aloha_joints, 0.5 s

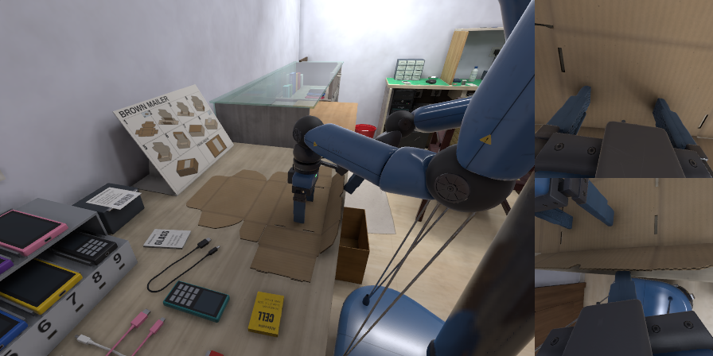R joints -17 -38 117 21 -45 -4, 285 -94 856, 46 41 -79, 27 -91 -31, 0. L joints -33 3 90 0 -92 33, 394 11 835, 1 0 -100, 0 -100 0, 94. Torso joints 777. Base. Camera 266 567 1266, 34 -79 -51, -93 -37 -3
[-0.579, 0.047, 1.570, -0.003, -1.610, 0.578, 1.00, -0.298, -0.670, 2.034, 0.368, -0.781, -0.073, 0.00, 0.777, 0.000, 0.000, 0.000]

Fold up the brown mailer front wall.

[-0.539, 0.089, 1.545, -0.004, -1.630, 0.614, 1.00, -0.293, -0.670, 2.034, 0.371, -0.784, -0.079, 0.00, 0.777, 0.000, 0.000, 0.000]
